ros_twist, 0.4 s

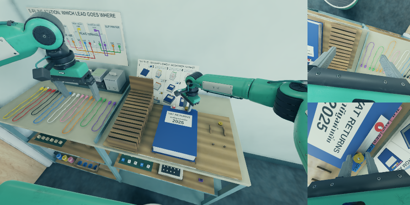R 707 -106 96, 1 0 -100, 80 60 1, 32. L 435 324 378, 0 0 -100, 0 100 0, 110. Base. Camera 137 15 683, 70 11 -70, 16 -99 0

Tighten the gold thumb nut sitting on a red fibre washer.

right_twist: {linear: {x: 0.000, y: -0.001, z: 0.000}, angular: {x: -0.02, y: 0.00, z: 2.09}}
right_gripper: {position: 0.032}
left_twist: {linear: {x: 0.000, y: 0.000, z: 0.000}, angular: {x: 0.00, y: 0.00, z: 0.00}}
left_gripper: {position: 0.110}
cmd_vel: {linear: {x: 0.000, y: 0.000}, angular: {z: 0.000}}
